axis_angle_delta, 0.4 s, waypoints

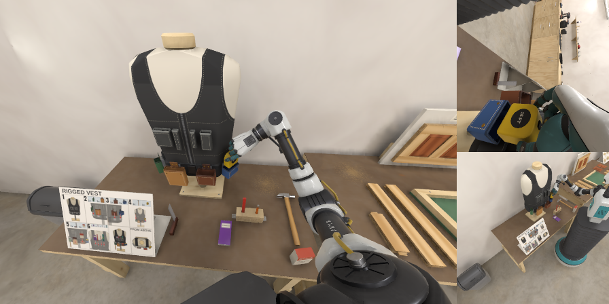R 521 -272 369, 58 28 -76, -41 91 2, 38, tips 16 12 124, 16 84 126, 6 45 62, -10 43 56, -22 41 51. Base. Head -25 39. Camera 73 -42 802, 70 -33 -64, -42 -91 0

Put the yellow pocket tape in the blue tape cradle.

position: 0.3 0.1 -0.9; rotation: 0.04 -0.91 0.41 0.1; gripper: 2.3; thumb: 0.1 2.7 -0.5; index: 0.2 -2.7 -0.4; middle: 0.0 0.0 0.0; ring: 0.0 0.0 0.0; little: 0.1 -0.1 0.1
base: 0.0 0.0 0.0
head: -0.1 0.0
